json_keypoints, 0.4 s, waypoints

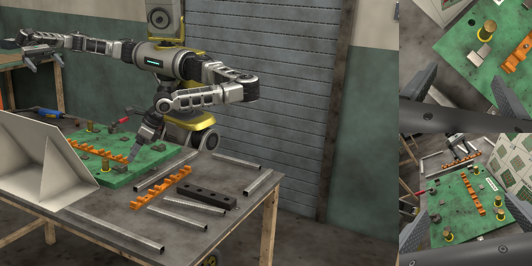R 437 -270 304, 2 91 -42, 100 -2 0, 110. L 456 281 103, 35 -36 -86, -74 -67 -2, 80. Base. Camera 1321 1393 726, -68 -63 -36, -69 73 2
{"right": {"points": [434.4, -379.1, 354.2, 371.7, -268.9, 303.7, 501.6, -271.8, 303.4]}, "left": {"points": [413.9, 324.7, 207.0, 418.6, 247.9, 102.3, 492.9, 314.4, 104.3]}, "base": [0.0, 0.0, 0.000]}

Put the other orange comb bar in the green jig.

{"right": {"points": [434.4, -379.1, 354.3, 371.6, -269.0, 303.7, 501.6, -271.8, 303.4]}, "left": {"points": [415.0, 434.8, 218.3, 381.5, 371.4, 109.9, 477.7, 397.9, 110.6]}, "base": [-0.1, 0.0, 0.000]}
